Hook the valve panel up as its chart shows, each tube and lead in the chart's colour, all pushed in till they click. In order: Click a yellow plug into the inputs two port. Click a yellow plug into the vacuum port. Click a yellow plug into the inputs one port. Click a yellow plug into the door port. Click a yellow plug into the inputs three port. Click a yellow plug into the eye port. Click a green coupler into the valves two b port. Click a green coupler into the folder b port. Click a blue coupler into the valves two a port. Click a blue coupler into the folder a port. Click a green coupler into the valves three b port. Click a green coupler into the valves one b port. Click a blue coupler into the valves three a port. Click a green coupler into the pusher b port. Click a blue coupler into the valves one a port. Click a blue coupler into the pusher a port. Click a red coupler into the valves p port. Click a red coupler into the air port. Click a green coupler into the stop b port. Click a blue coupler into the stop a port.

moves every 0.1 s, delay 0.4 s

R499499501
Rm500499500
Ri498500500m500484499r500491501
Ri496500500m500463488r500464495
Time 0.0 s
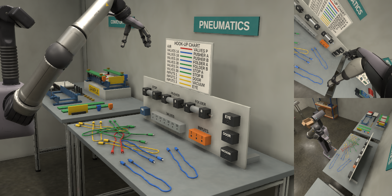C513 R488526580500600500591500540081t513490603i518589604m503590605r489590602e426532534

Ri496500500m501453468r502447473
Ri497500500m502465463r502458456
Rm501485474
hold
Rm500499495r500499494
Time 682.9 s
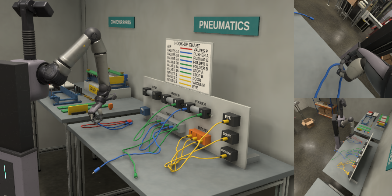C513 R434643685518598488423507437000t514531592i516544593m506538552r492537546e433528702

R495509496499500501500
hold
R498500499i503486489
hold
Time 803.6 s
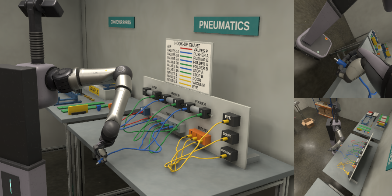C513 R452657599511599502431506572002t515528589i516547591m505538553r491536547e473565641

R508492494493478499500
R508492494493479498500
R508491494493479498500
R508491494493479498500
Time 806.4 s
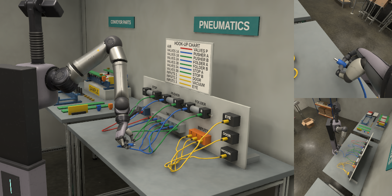C513 R488638600555583491447527419002t515528589i516547591m505538553r491537547e459532658

R496481557492492503500
R494481557492492503500
R494480556492493503500
R493480556491493503500
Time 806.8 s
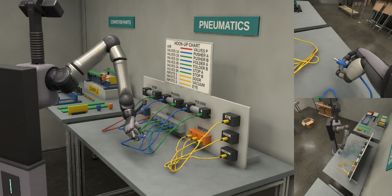C513 R495633616560579489459519411002t514528589i516547591m505538553r491537547e452531675

R493480557491493503500
R493480558491493503500
R494480557491493503500
R494480557491493503500
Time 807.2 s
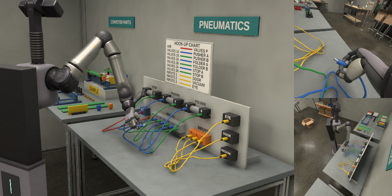C513 R493627635559580486467508406002t514528589i516547591m505538553r491537547e443525678

R493480556493492503500
R492481555495490503500
R490481552497487504500
R488482549500485505500
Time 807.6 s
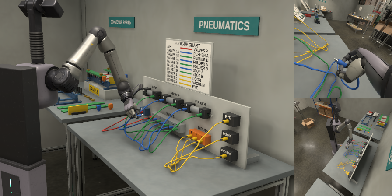C513 R491619657557580482476495403002t514528590i516547591m505538553r491537547e437522681

R487483547502483507500
R487484546503482508500e485488492
R487484546503481509500
R486484546503480509500t505522487
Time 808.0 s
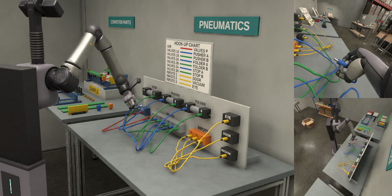C513 R489614673556581484487489401002t514528590i516547591m505538553r491537547e431520683

R486484546503480509500
R486484546502481509500
R487484545502481509500
R488485544501482509500
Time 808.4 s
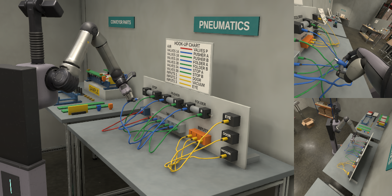C513 R484608690550587498510492401002t514528590i516547591m505538553r491537547e427516680

R490487538501484508500
R492490530500488506500
R494493519500492504500
hold
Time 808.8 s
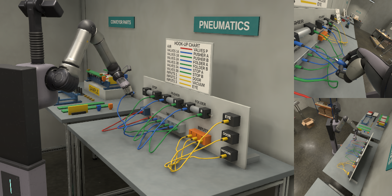C513 R479603707538592511535497406002t515528590i516547591m505538553r491537547e426514677

hold
hold
hold
hold
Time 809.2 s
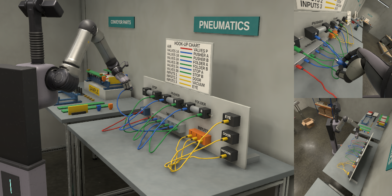C513 R477600716531594515546499411002t515528590i516547591m505538553r491537547e427514676

hold
hold
hold
hold
